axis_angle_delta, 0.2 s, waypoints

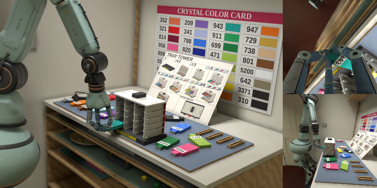R 238 -206 50, 11 0 -99, 99 7 11, 13, tips 0 -9 142, 16 5 145, -18 7 146. Base. Camera -471 -1240 527, 64 73 -26, 76 -65 5

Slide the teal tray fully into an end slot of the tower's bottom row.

position: 1.2 0.6 0.0; rotation: -0.03 -0.26 0.97 0.2; gripper: 0.0; thumb: 0.0 0.7 -0.4; index: -2.8 -0.7 -1.7; middle: 2.8 -0.8 -1.6
base: 0.0 0.0 0.0
